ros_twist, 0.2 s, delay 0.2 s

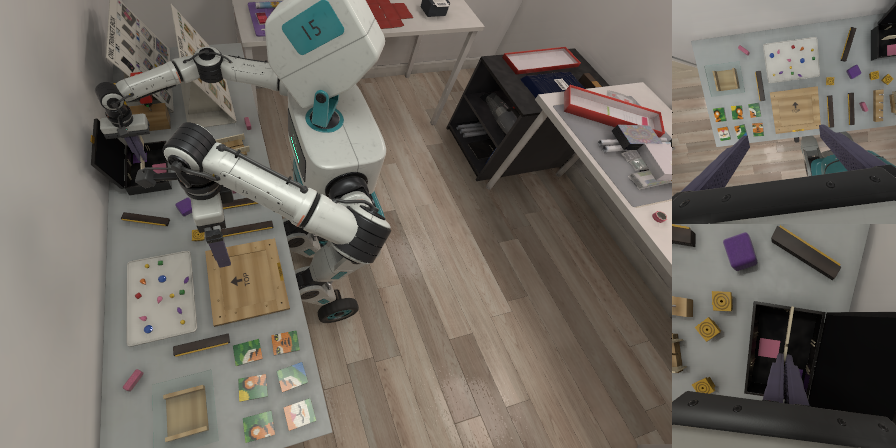R 623 -295 85, -1 0 -100, 100 -2 -1, 3. L 379 276 425, 0 0 -100, 0 -100 0, 128. Base. Camera 320 694 1121, -23 -47 -85, -95 29 10

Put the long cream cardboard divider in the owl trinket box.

right_twist: {linear: {x: 0.000, y: 0.000, z: 0.000}, angular: {x: 0.00, y: 0.00, z: 0.00}}
right_gripper: {position: 0.000}
left_twist: {linear: {x: 0.000, y: 0.000, z: 0.000}, angular: {x: 0.00, y: 0.00, z: 0.00}}
left_gripper: {position: 0.128}
cmd_vel: {linear: {x: 0.000, y: 0.000}, angular: {z: 0.00}}
